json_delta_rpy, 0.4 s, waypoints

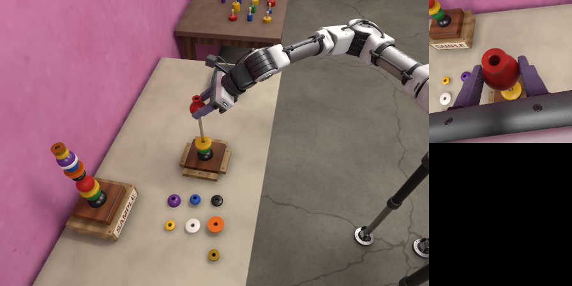R 880 -31 997, 76 12 -64, 15 -99 0, 48. Base. Camera 665 562 1612, 18 -60 -78, -98 -20 -7

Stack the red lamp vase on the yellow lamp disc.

{"arm": {"position": {"x": 0.2, "y": 0.1, "z": -88.9}, "rotation": {"roll": 0.1, "pitch": 0.0, "yaw": 0.0}, "grip": 0.36}, "base": {"forward": -0.2, "left": -0.3, "turn_left": 0.0}}
